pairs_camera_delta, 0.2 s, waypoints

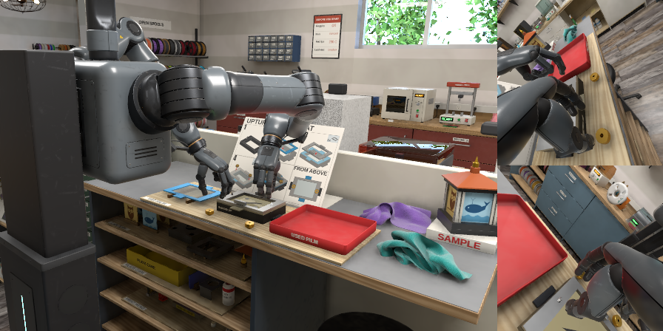R 61 77 1247, -4 97 23, -33 20 -92, 43, tips 17 17 123, 26 76 125, 6 77 124, -13 41 66. L -107 83 1272, 0 96 28, -95 -9 30, 43, tips 17 -17 123, 26 -76 124, 6 -76 124, -13 -40 67. Base. Camera 473, 2 -97 -24

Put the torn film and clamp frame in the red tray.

R: position x=+8 y=-6 z=+18 rotation rx=-0.5 ry=+19.4 rz=+4.8 grip=-1 thumb thumb_x=+0 thumb_y=+0 thumb_z=+0 index index_x=+0 index_y=+0 index_z=+0 middle middle_x=+0 middle_y=+0 middle_z=+0 ring ring_x=+0 ring_y=+0 ring_z=+0 | L: position x=+15 y=-2 z=-3 rotation rx=+3.4 ry=+3.0 rz=-1.3 grip=-1 thumb thumb_x=+0 thumb_y=+0 thumb_z=+0 index index_x=+0 index_y=+0 index_z=+0 middle middle_x=+0 middle_y=+0 middle_z=+0 ring ring_x=+0 ring_y=+0 ring_z=+1 | base forward=+0 left=+0 turn_left=+0.0
